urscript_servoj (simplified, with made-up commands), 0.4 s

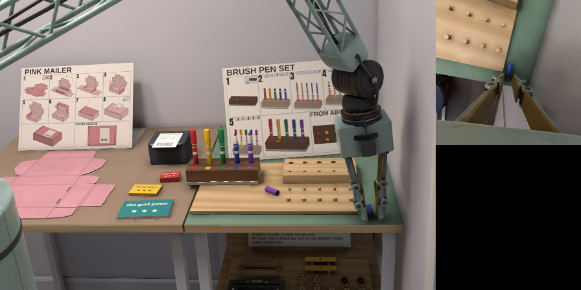R joints 56 64 85 -6 26 -56, 523 -772 808, 1 -10 -99, 8 -99 10, 25. Torso joints 252. Base. Camera -761 -641 1519, 91 16 -38, 14 -99 -9
servoj([0.9853, 1.1166, 1.4829, -0.1086, 0.4522, -0.9751])
rq_move(219)
set_torso([0.252])
set_base([0.000, 0.000, 0.0000])

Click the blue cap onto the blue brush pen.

servoj([0.9854, 1.1177, 1.4839, -0.1100, 0.4487, -0.9736])
rq_move(255)
set_base([0.000, 0.000, -0.0001])
